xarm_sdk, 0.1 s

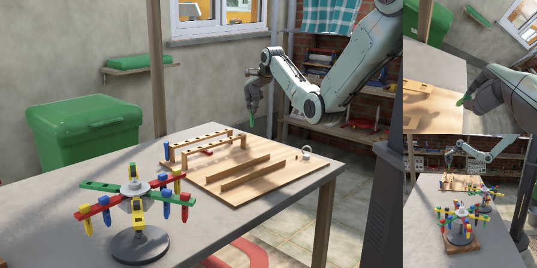R 754 148 150, -2 0 -100, 98 18 -2, 0, tips 19 42 148, 23 70 150, 8 53 79, -13 50 71. Base. Camera -681 539 582, 93 -11 -34, -13 -99 -2
arm.set_servo_cartesian([754.1, 147.6, 150.0, -178.7, -0.2, 100.2])
arm.set_gripper_position(1)
arm.move_thumb(18.7, 42.0, 148.3)
arm.move_index(23.2, 69.5, 150.1)
arm.move_middle(7.9, 52.8, 79.0)
arm.move_ring(-13.4, 49.6, 70.6)
base.move(0.0, 0.0, 0.0)

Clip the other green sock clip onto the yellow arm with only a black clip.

arm.set_servo_cartesian([749.4, 192.9, 169.9, -175.8, 0.0, 98.7])
arm.move_thumb(21.5, 61.3, 141.1)
arm.move_index(24.8, 49.5, 142.2)
arm.move_middle(7.9, 52.8, 76.5)
arm.move_ring(-13.3, 49.8, 68.9)
